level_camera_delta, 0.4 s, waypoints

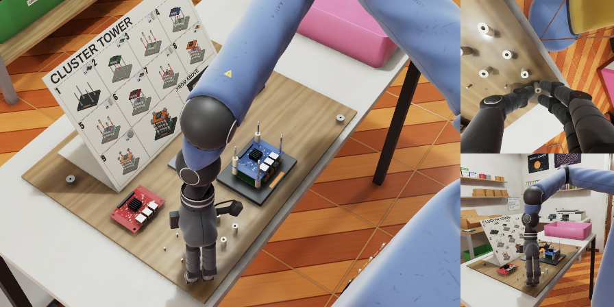R -67 1052 554, -5 98 -21, 24 -20 -95, 5, tips 0 -15 177, 15 13 178, -15 12 178. Camera 1088, 0 78 62, 100 0 0

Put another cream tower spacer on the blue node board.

R500498500500500500495t500503499i500497499m500497499
